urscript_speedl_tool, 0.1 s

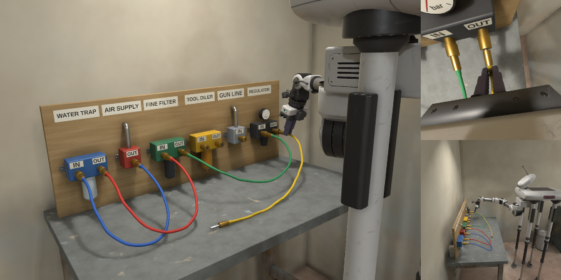R 308 331 1397, -20 94 26, 81 1 59, 10. Base. Camera 488, -1 24 97, 100 4 0

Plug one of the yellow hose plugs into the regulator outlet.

speedl(in_tool([0.030, -0.006, 0.010, 0.00, 0.00, 0.00]), a=5)
rq_move(254)
set_base([0.000, 0.000, 0.00])
